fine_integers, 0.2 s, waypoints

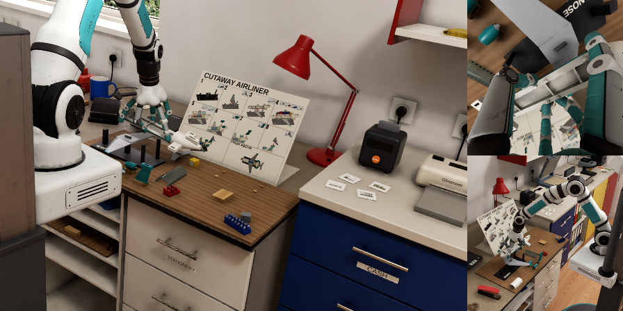R 585 239 127, 19 5 -98, 98 10 19, 41, tips 0 -32 145, 95 -33 141, 13 24 144, -15 23 145, -93 -32 143. Base. Camera -449 -786 661, 77 51 -39, 60 -79 13
58510,23914,12747,20252,22485,2558,4142,0,-3158,14490,9501,-3349,14124,1279,2363,14406,-1472,2343,14508,-9280,-3173,14338,0,0,0

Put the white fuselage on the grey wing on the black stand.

57115,27498,12896,20568,22952,303,2631,0,1213,11265,9030,-2992,14421,1369,-1329,12505,-1011,-1350,12308,-9034,-2961,14499,5,-7,1
